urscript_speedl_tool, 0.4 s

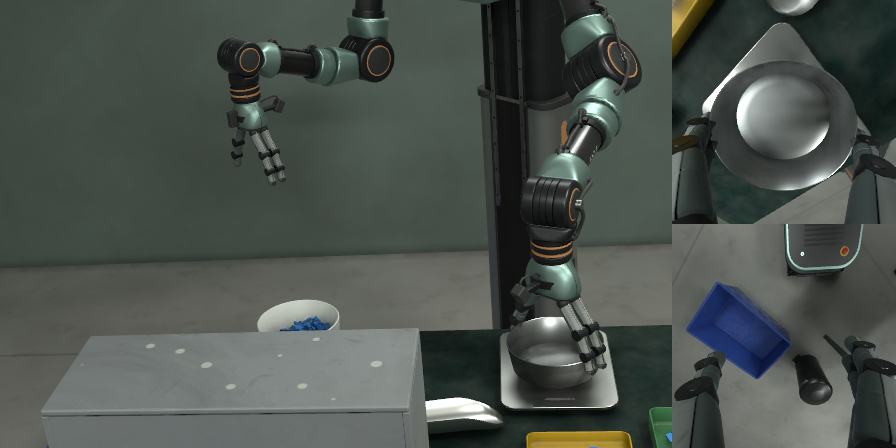R -244 754 2033, 0 100 0, 61 0 -80, 126, tips 0 -75 146, 12 74 147, -12 74 147. L 241 841 1383, 0 100 0, -61 0 80, 126, tips 0 79 143, 12 -78 145, -12 -78 144. Camera 1659, -4 40 91, 99 11 0

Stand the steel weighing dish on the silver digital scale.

speedl(in_tool([0.000, 0.000, 0.000, 0.00, 0.00, 0.00]), a=5) # right
rq_move(0) # right
set_thumb([0.000, 0.000, 0.000]) # right
set_index([0.000, 0.000, 0.000]) # right
set_middle([0.000, 0.000, 0.000]) # right
speedl(in_tool([0.000, 0.001, 0.012, 0.00, 0.00, 0.00]), a=5) # left
rq_move(3) # left
set_thumb([0.000, 0.000, 0.000]) # left
set_index([0.000, 0.000, 0.000]) # left
set_middle([0.000, 0.000, 0.000]) # left
